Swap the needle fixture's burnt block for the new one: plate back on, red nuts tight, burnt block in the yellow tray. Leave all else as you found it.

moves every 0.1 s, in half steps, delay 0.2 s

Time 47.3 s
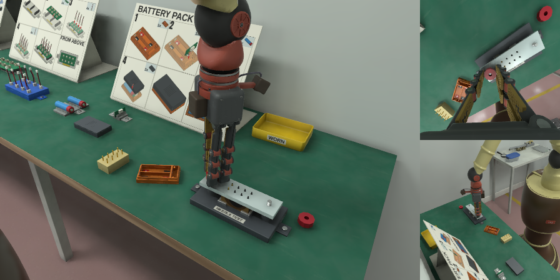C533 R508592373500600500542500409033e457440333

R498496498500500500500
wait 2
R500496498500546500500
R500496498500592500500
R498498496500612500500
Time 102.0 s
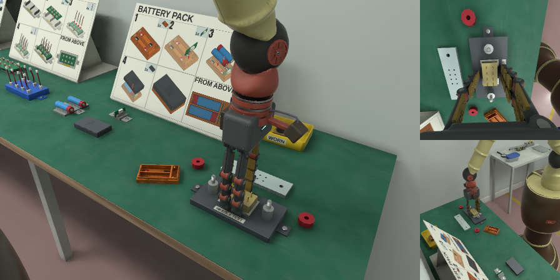C533 R521598364500600500445500417052e467445331

R505438510
R510442521
R522460546
R536478569
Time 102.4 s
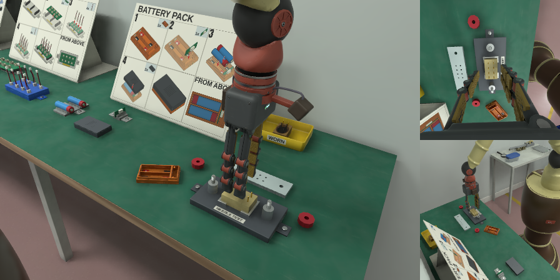C533 R522586366500600500445500417053e463440329

R540496581
R540506579
R529520558
R517530535
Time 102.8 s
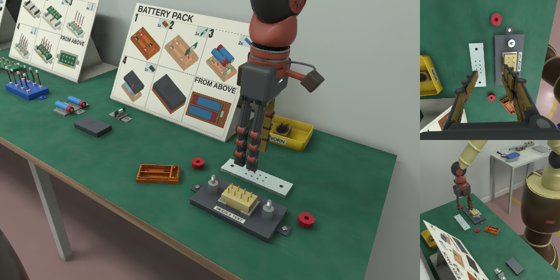C533 R530585383499600499445499417058e467446337

R503530512
R500520502
R500508498
hold
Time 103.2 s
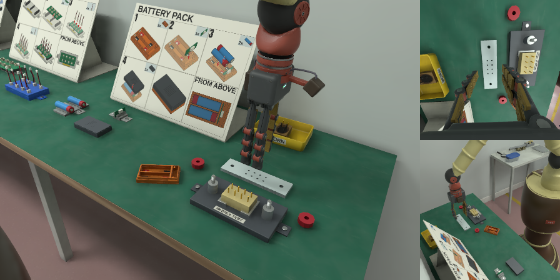C533 R532591388500600499445499417058e470451341

hold
hold
R498506498
R498516496
R498532496
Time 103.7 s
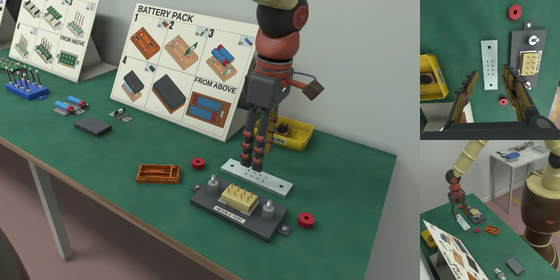C533 R533592388500600500445500417058e471452342

R498540496
R498540498
R498532498
R498520498
